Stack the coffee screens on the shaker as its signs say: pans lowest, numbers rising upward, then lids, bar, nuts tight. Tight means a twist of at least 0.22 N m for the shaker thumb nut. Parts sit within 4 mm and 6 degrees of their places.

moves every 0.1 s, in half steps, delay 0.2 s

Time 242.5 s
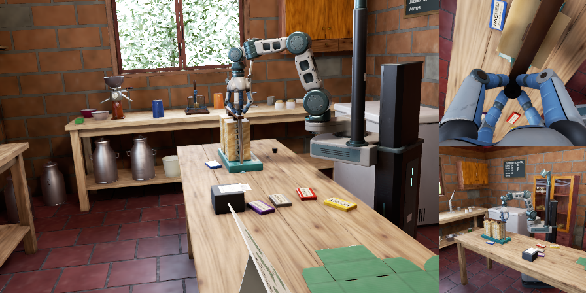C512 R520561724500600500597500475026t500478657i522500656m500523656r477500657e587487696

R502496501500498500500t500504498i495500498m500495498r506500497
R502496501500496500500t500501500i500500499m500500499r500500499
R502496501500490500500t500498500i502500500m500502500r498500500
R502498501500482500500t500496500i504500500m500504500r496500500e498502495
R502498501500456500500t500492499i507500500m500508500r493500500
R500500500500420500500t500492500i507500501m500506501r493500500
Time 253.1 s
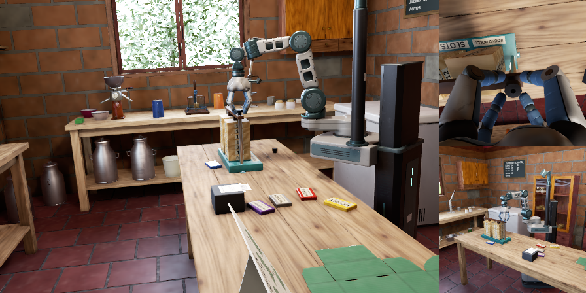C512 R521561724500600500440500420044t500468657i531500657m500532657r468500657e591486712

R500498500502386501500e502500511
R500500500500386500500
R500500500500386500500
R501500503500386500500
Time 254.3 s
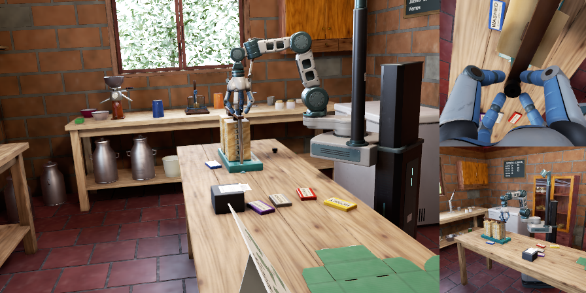C512 R521561724500600500596500473044t500468657i531500657m500532657r468500657e592486720

R500500500500502500500t500504500i496500500m500495500r504500500
R500502500500506500500m500491500
R500502500500514500500t500504500m500496500r504500500
R500500500500528500500t500504500i496500500m500496500r504500500
R500498500500562500500t500504500m500497500r504500500
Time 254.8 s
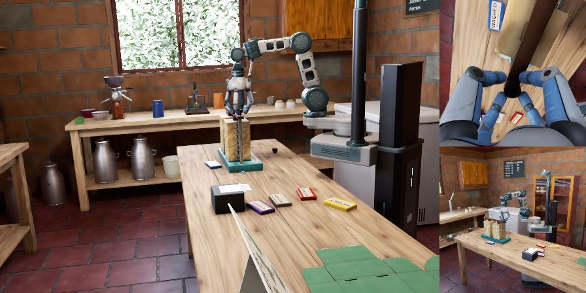C512 R521562724500600500595500469036t500472657i528500657m500526657r471500657e592486720

R500500500500594500500t500504500i496500500r504500500
R500500500500610500500t500501499i498500499m500497499r503500499e497498478
R500500500500612500500t500507497i488500495m500488495r512500495
R500500500500614500500t500512494i481500490m500479489r520500490
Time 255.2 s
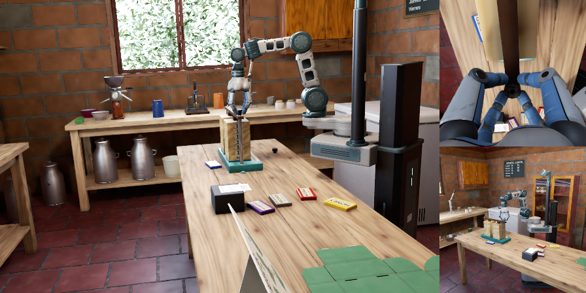C512 R521561724500600500569500427029t500476657i524500657m500524657r475500657e592486719

R499500502500614500500t500515493i478500489m500476487r523500488
R499498502500614500500i479500489r523500488
R499498502500614500500m500477487r522500488
R499498502500614500500
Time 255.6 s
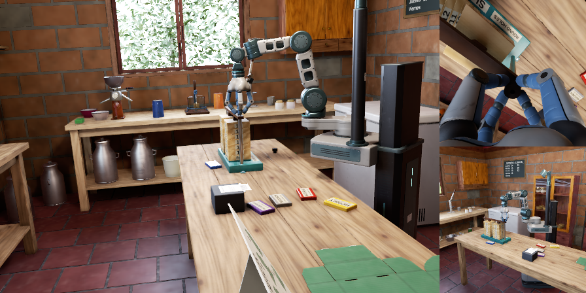C512 R521562724500600500494500400024t500479656i521500655m500522656r478500656e592486715

R501498503500614500500i480500489
R501498503500614500500
R501498503500614500500e495500477
R501498503500614500500
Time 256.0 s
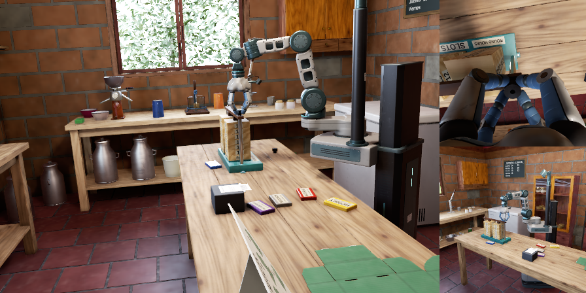C512 R521562724500600500423500436024t500479656i521500655m500522656r478500656e591486711

R501498504500614500500
R501498504498614499500
R501496504500614500500
R501496503500614500500
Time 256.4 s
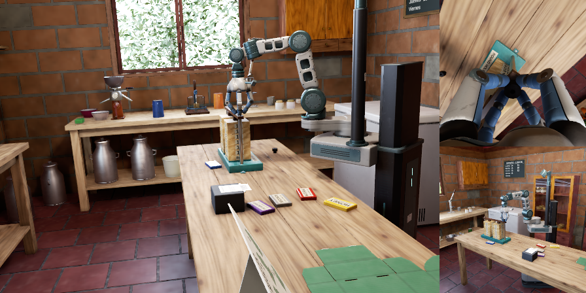C512 R521562724500600500401500512024t500479656i521500655m500522656r478500656e590486707

R501496503500614500500
R501496503500614500500
R501496503500614500500
R501496503500614500500
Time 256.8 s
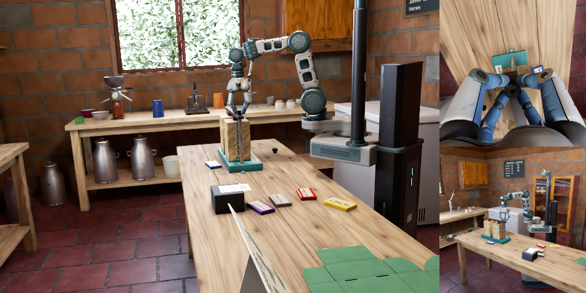C512 R520562724500600500441500581024t500478656i521500655m500521656r478500656e589486704

R501496503500614500500
R501496503500614500500
R502496501502614501500
R502496501502612501500
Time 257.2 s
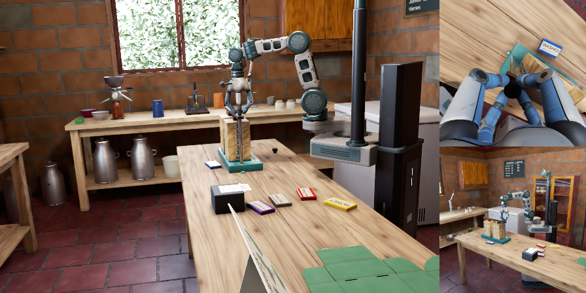C512 R520562724500600500519500598024t500478656i521500655m500521656r478500656e588486701

R502496501500612500500
R502496501500614500500
R502496501500614500500
R502496501500614500500
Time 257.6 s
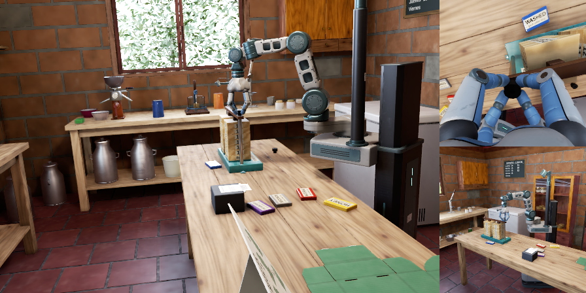C512 R520562724500600500584500554024t500478656i521500655m500521656r478500656e587487698

R502496501500606500500
R502496501502568501500
R502496501502526501500
R502496501500504500500t500511495i483500491m500481490r518500490
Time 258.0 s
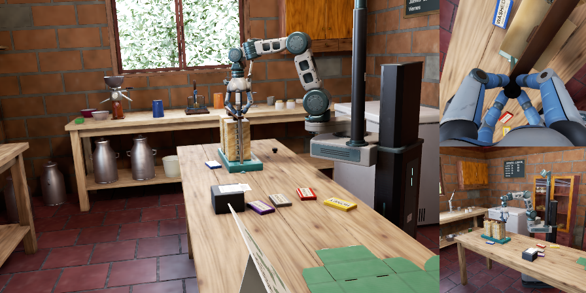C512 R521562724500600500598500481024t500478656i521500655m500521656r478500656e586487696

Rt500508496i487500494m500485493r514500493
R502496501500500500500
hold
Rt500504498i493500497m500492497r508500497
R500496500500496500500t500501500i499500500m500500499r501500500
R500496500500490500500t500498500i502500500m500502500r498500500
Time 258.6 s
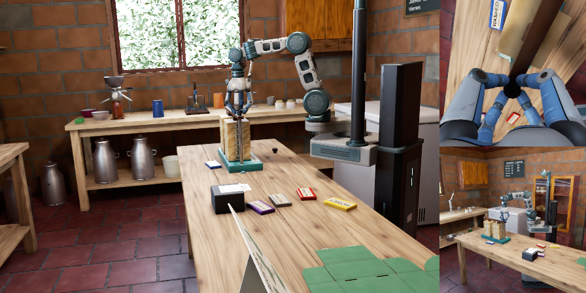C512 R521562724500600500597500475025t500478656i521500656m500522656r478500656e587487696

R500498500500480500500t500496500i504500500m500504500r496500500
R502498501500456500500t500493500i507500500m500507500r494500500
R502500501500422500500t500493501i507500501m500507500r494500500e502500501
R500500500500396500500i506500501
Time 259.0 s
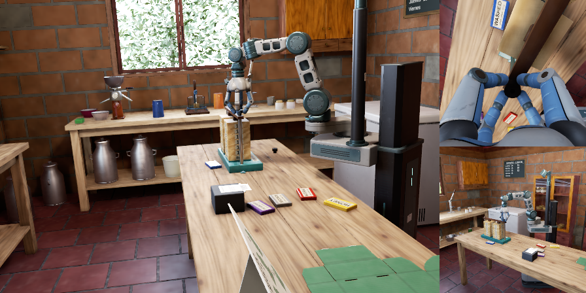C512 R520561724500600500598500483030t500476656i524500656m500524657r475500657e587487696

R500500500500388500500m500503501r497500501
R500500500500386500500
R499500502500386500500
R500500500500386500500
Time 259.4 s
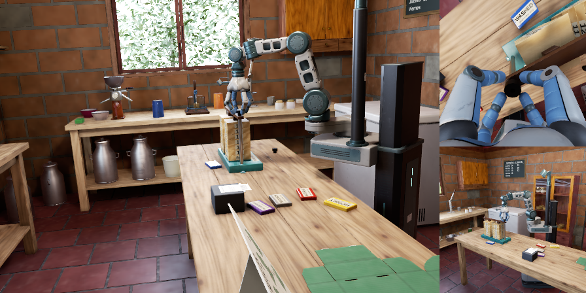C512 R521561724500600500588500547043t500469657i531500657m500531657r469500657e587487697

R500500500500386500500t500499501
R502500501500386500500
R500500500500386500500
R500498500500388500500
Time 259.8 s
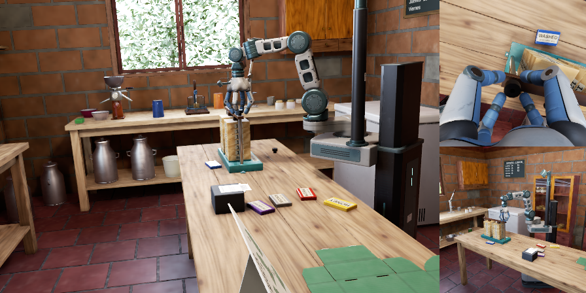C512 R520562724500600500526500597044t500469657i531500657m500532658r468500658e588487700

R500500500500388500500
R502500501500386500500e501498511
R500500500500386500500
R500500500500386500500
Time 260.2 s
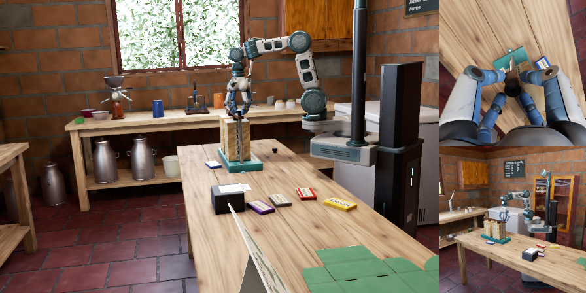C512 R521561724500600500448500585045t500468658i531500657m500532658r468500658e589486703

R499500502500388500500
R499498502500388500500
R500500500500386500500
R500500500500386500500
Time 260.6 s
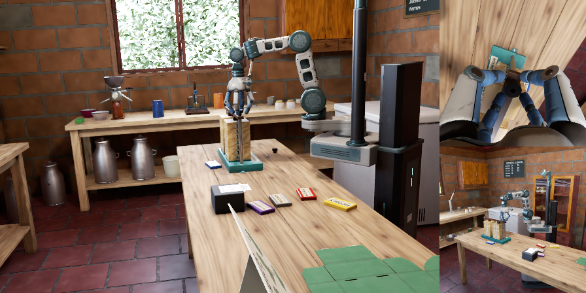C512 R521562724499600500402499520045t500468658i531500657m500532658r468500658e590486706

R502500501500386500500
R500500500500386500500
R500500500502386501500
R500500500502388501500
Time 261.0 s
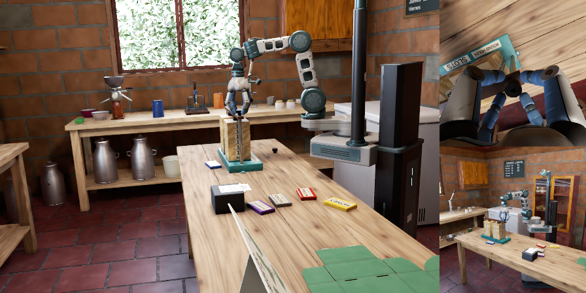C512 R521561724500600500418499442045t500468658i531500657m500532658r468500658e591486710

R502500501500388500500
R500500500500386500500
R500500500500386500500
R500498500500386500500e501502509
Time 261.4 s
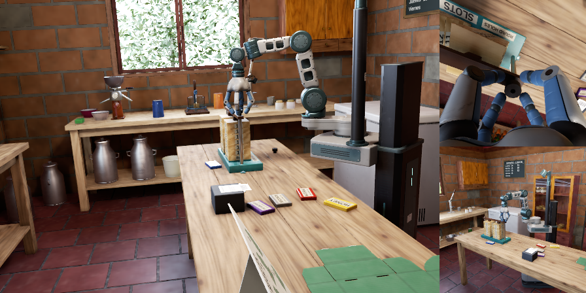C512 R521562724500600500486500401045t500468658i531500657m500532658r468500658e592486714

R500498500500388500500
R500500500500388500500
R502500501500386500500
R502500501500410500500
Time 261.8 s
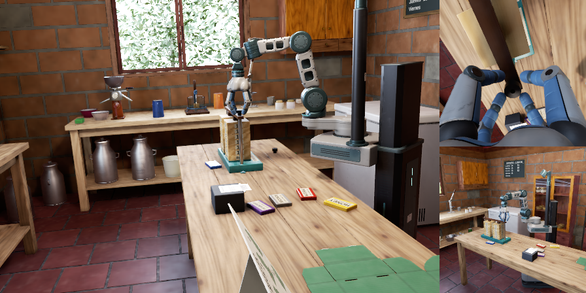C512 R521561724500600500563500422045t500468658i531500657m500532658r468500658e592486717

R500500500499454502500
hold
R500500500500500500500
hold
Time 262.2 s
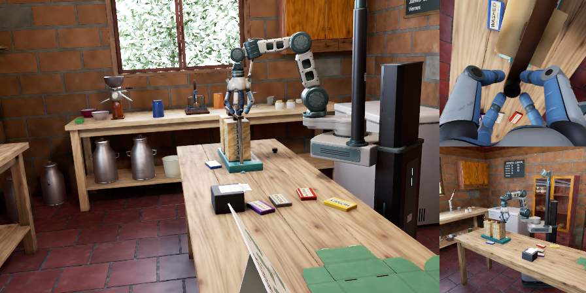C512 R521562724500600500596500472045t500468658i531500657m500532658r468500658e592487720

hold
R500500500500502500500t500506500i496500501m500494500r506500500
R500500500500506500500
R500502500500514500500t500506500m500494500r506500500
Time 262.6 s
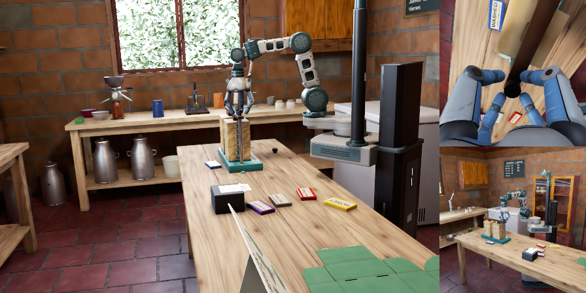C512 R521562724500600500596500472045t500468658i531500657m500532658r468500658e592487720

R500500500500528500500t500505500i494500500m500494500r506500500
R502500501500562500500t500504498i495500498m500495498r505500498
R502500501500594500500t500510496i486500494m500487494r514500494
R500500500500610500500t500510495i486500493m500486493r515500493
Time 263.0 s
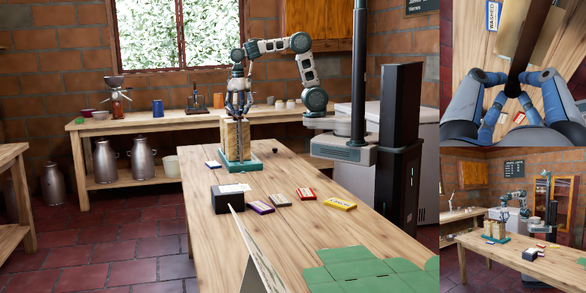C512 R521562724500600500593500462032t500475658i527500658m500525658r475500658e592486719

R499498502500614500500t500510496i486500494m500486494r516500493
R501498503500614500500t500511495i485500493m500484493r517500492
R501498503500614500500i484500493m500483492r518500491
R501498503500614500500i485500493
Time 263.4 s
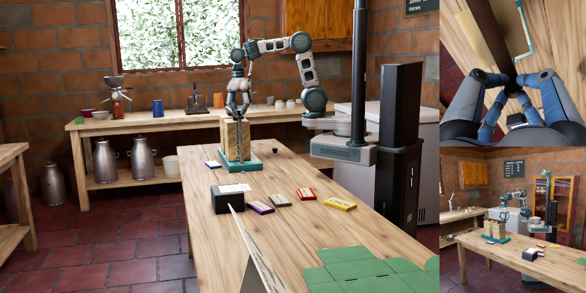C512 R521562724500600500544500410026t500478657i522500656m500522657r477500657e592486717

R499498502500614500500m500484492e496498475
R499498502500614500500r517500492
R501498503500614500500
R501498503500614500500
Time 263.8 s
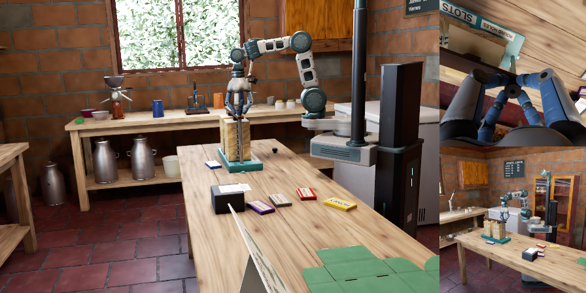C512 R521562724500600500465500407026t500478657i522500656m500522657r477500657e591486713

R501498503500614500500
R501498503500614500500
R501498503498614499500
R501498503498614499500
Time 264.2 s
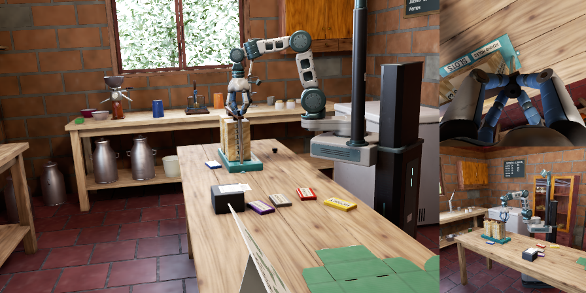C512 R521562724499600500407500462026t500478657i522500656m500522657r478500657e591486709

R501498503500614500500t500509496i486500493m500485493r516500493
R501498503500614500500
R501498503500614500500
R501498503500614500500
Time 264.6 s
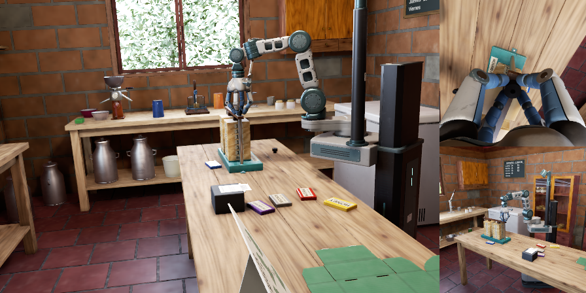C512 R520562724500600500409500542026t500478657i522500656m500522657r478500657e590486705

R502496501500614500500e493502478
R502496501500614500500
R502498501500614500500
R501498503500612500500
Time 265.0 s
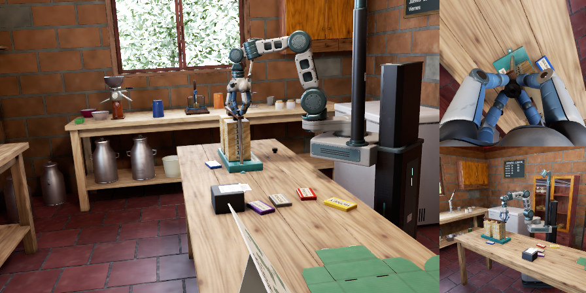C512 R521562724500600500468500595026t500477657i522500656m500522657r478500657e589486702

R501496503500612500500
R502496501500614500500
R502496501500614500500
R500496500500614500500
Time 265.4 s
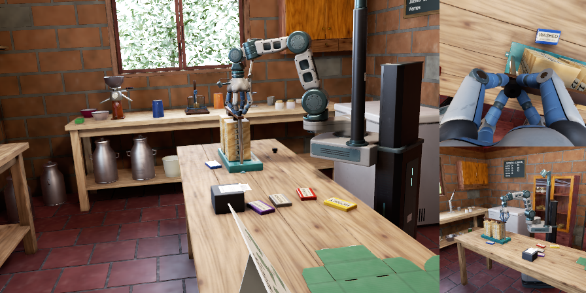C512 R521562724500600500547500588026t500477657i522500656m500522656r478500657e587487699

R500496500500614500500m500487494
R502496501502614501500
R502496501502606501500
R500496500500568500500
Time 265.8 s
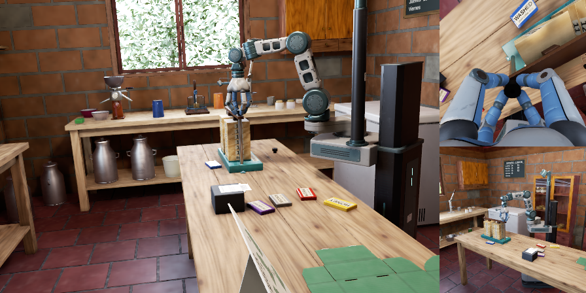C512 R521562724500600499597500526026t500477657i522500656m500522657r477500657e587487697

R499496502500526500500
Rt500508497i489500495m499489495r513500494
Ri487500494m499487494r515500492
Rt500509496
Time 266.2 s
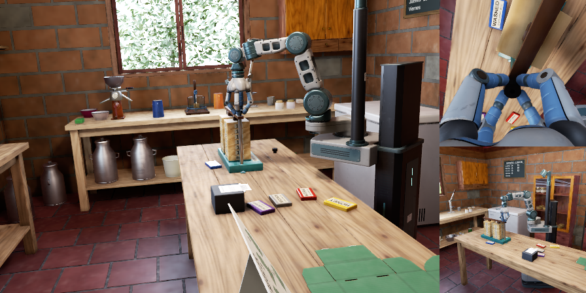C512 R521562724500600500597500476026t500478657i522500656m500522657r477500657e586488696

Rt500505498i493500497m500493497r508500496
R502496501500498500500t500500499i501500500m500501500r500500501
R501496503500490500500t500498500i502500500m500502500r498500500
R501498503500482500500t500496500i504500500m500504500r496500500
R502498501500458500500t500493500i508500500m500507500r492500499
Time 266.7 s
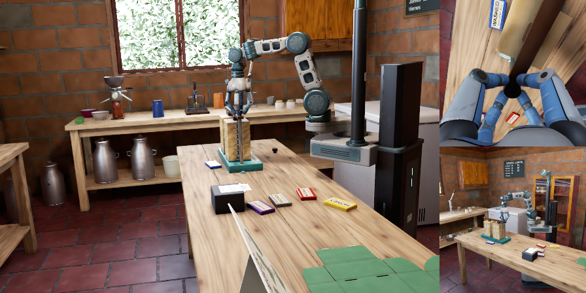C512 R521562724500600500597500476027t500477657i523500656m500523657r477500657e586488695

R501500498500424500500t500493500m500507500r492500499
R500500500500400500500i505500501r495500500
R500500500500392500500
R500500500500392500500e502500505
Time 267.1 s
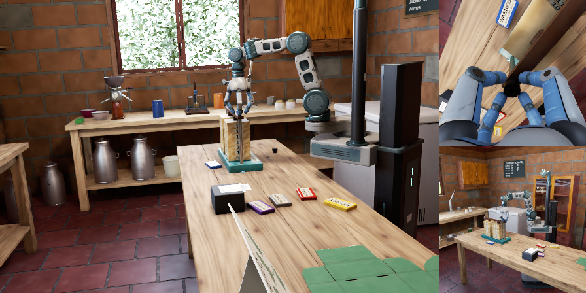C512 R521562724500600500600500507040t500470657i529500657m500529657r469500657e587487696

R500500500500392500500i501500500
R501500498500392500500
R500500500500392500500
R501500503500392500500
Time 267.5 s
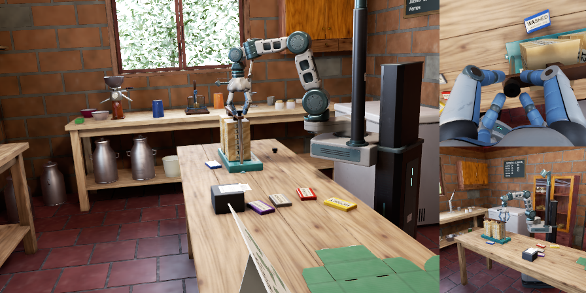C512 R521562724500600500566500575044t500468657i531500657m500532657r467500657e587487698

R500500500500392500500
R500500500500392500500
R500500500500392500500
R500500500500392500500
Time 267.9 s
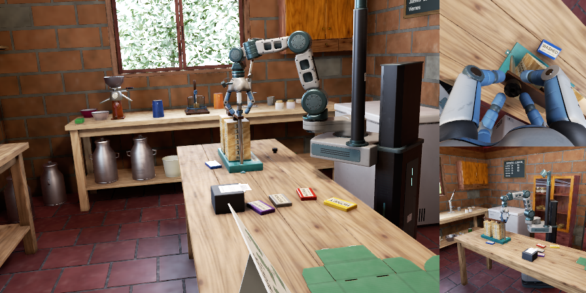C512 R521562724500600500494500600044t500468657i532500657m500532657r467500657e589486701

R500500500500392500500
R499500502500394500500
R501500503501394498500e501498511
R502500501501392498500
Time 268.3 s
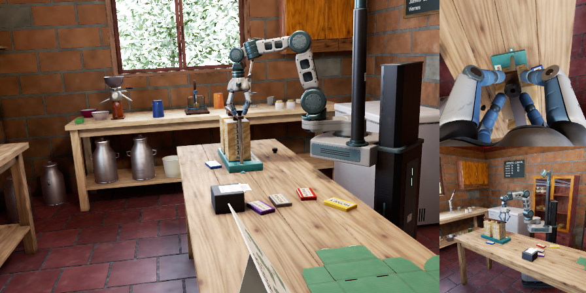C512 R521562724499600500426499567044t500468657i532500657m500532657r467500657e590486704

R501500498500392500500
R500500500500392500500
R499498502500392500500
R500498500500392500500
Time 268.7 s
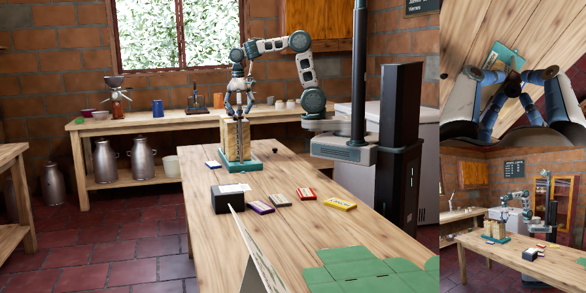C512 R521562724500600500400500496044t500468657i532500657m500532657r467500657e590486707

R500500500500392500500
R502500501500392500500
R500500500500392500500
R500500500500416500500
